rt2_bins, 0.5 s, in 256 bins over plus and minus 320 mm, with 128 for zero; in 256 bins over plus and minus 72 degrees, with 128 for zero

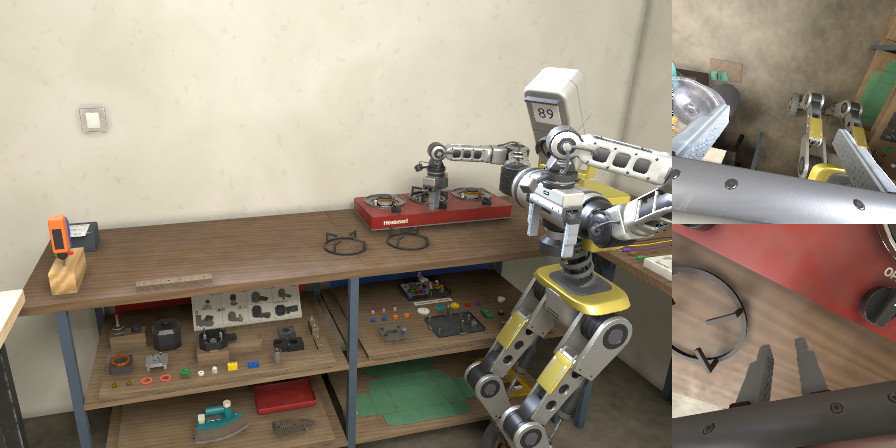R 167 -551 112, -1 1 -100, -77 -63 1, 24. L 321 346 344, 0 0 -100, 0 -100 0, 110. Base. Camera 1034 1286 789, -24 -90 -35, -97 25 1

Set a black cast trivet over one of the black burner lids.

0 156 157 116 127 127 129 199 128 128 128 128 128 128 0 128 128 128
